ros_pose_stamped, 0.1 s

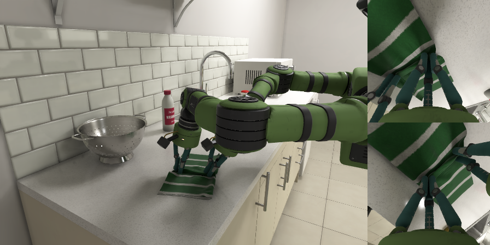R 452 220 16, 44 13 -89, 85 25 46, 5. L 544 247 15, 20 6 -98, 94 28 21, 8. Camera 151 819 383, 52 -80 -30, -84 -54 -2
right_pose: {position: {x: 0.4519, y: 0.2197, z: 0.0164}, orientation: {x: 0.581, y: 0.779, z: 0.188, w: 0.142}}
right_gripper: {position: 0.0046}
left_pose: {position: {x: 0.5435, y: 0.2472, z: 0.0155}, orientation: {x: 0.596, y: 0.796, z: 0.084, w: 0.062}}
left_gripper: {position: 0.0083}

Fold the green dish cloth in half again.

right_pose: {position: {x: 0.4509, y: 0.2196, z: 0.0404}, orientation: {x: 0.581, y: 0.781, z: 0.189, w: 0.129}}
right_gripper: {position: 0.0000}
left_pose: {position: {x: 0.5430, y: 0.2486, z: 0.0410}, orientation: {x: 0.593, y: 0.799, z: 0.085, w: 0.056}}
left_gripper: {position: 0.0053}
